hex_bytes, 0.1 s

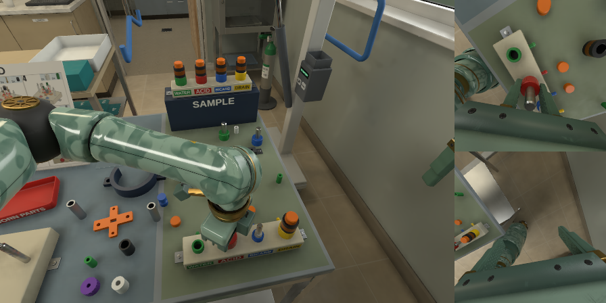R 397 285 220, 0 100 0, 100 0 -9, 110. L 2 453 200, -1 100 0, 48 0 88, 35. Base. Head 5 45. Camera 1364, 0 71 71, 100 0 0

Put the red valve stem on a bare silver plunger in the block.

8008008008008008000008008008007F6801A90C70800800800800800
